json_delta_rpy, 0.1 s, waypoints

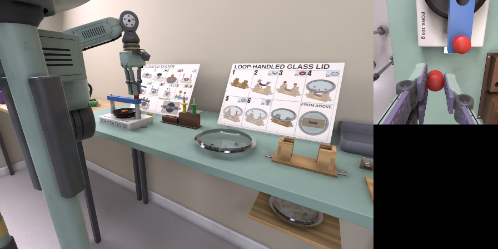R 597 51 171, 0 -1 -100, 97 -24 0, 20. Base. Camera -67 -413 274, 89 33 -31, 34 -94 -2

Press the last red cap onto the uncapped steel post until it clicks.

{"arm": {"position": {"x": 38.2, "y": 99.2, "z": 20.0}, "rotation": {"roll": 0.4, "pitch": -0.1, "yaw": 0.1}, "grip": 0.07}, "base": {"forward": 0.0, "left": 0.3, "turn_left": 0.0}}
